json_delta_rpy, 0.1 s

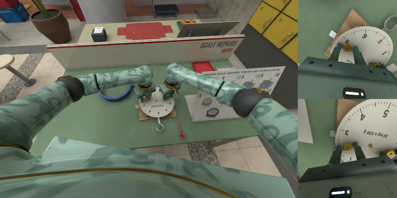R 492 -44 66, 0 0 -100, -62 79 0, 38. L 455 89 67, 0 0 -100, 62 -79 0, 38. Base. Head 9 58. Camera 111 11 633, 52 9 -85, 16 -99 0

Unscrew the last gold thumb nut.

{"right": {"position": {"x": 0.2, "y": 0.0, "z": 0.4}, "rotation": {"roll": -0.1, "pitch": 0.1, "yaw": 0.3}}, "left": {"rotation": {"roll": 0.0, "pitch": -0.2, "yaw": 0.3}, "grip": 0.40}}
